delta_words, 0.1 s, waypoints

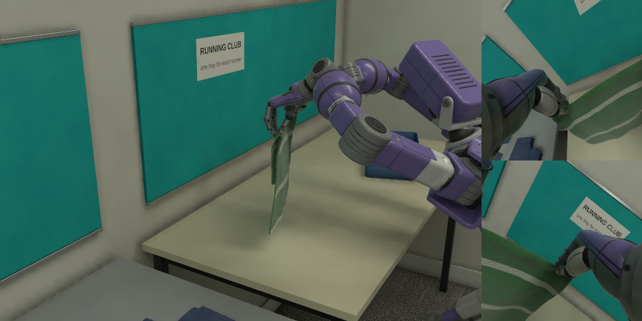R 153 446 1692, -41 90 17, -83 -44 34, 0, tips 12 38 125, 20 52 126, 4 52 126, -12 46 122. L 98 446 1501, -19 98 6, 95 20 -25, 0, tips 15 -37 126, 22 -52 126, 4 -52 126, -13 -46 122. Base. Camera 823, -1 34 94, 100 2 0

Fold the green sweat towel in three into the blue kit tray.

R left 44 up 10 away 59 ccw 9 tipleft 1 open 1t505526489i499483493m500492496r500501500 L right 4 up 11 away 50 ccw 13 tipright 2t503471488i497518492m501508496r500499500 B500500500
